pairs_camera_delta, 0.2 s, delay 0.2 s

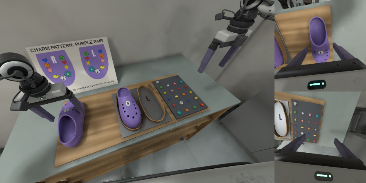R 376 -123 511, 0 66 75, 94 -26 23, 128. L -323 104 465, 0 66 75, -94 25 -22, 113. Base. Head -7 49. Camera 1334, 0 -65 -76

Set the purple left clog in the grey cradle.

R: position x=+0 y=+0 z=+0 | L: position x=+1 y=+27 z=+31 rotation rx=+0.2 ry=+0.0 rz=-0.1 | base forward=+0 left=+0 turn_left=+0.0 | head pan=-0.1 tilt=+0.0
